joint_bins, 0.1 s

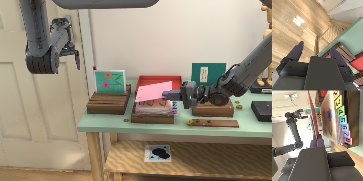R joints -5 58 -69 95 5 41 103, 204 -147 115, 30 94 -18, 1 -20 -98, 5. L joints -2 3 8 103 16 -102 7, 410 333 147, 0 0 -100, 50 -87 0, 94. Torso joints 531. Base. Camera -773 -166 599, 90 13 -43, 12 -99 -4

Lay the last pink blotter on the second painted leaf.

128 127 128 126 128 129 128 0 128 128 128 128 128 128 128 255 128 128 128 128
